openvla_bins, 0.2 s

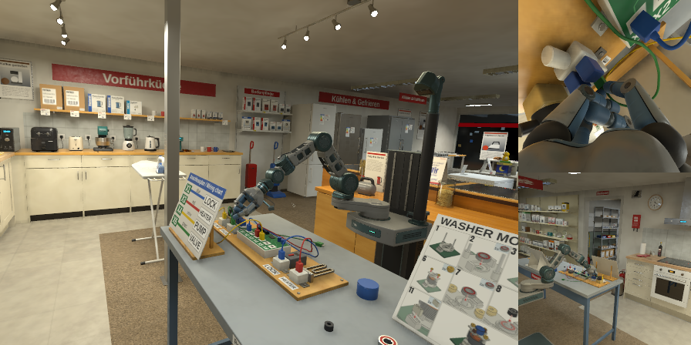R -107 190 1302, -69 67 -28, -53 -73 -44, 0, tips 0 21 129, 10 0 158, 0 -19 96, -9 0 157. Base. Camera 467, 5 -99 -15

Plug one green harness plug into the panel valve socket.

127 126 128 128 128 128 0 128 128 128 125 128 126 128 128 128 122 128 131 128 128 128
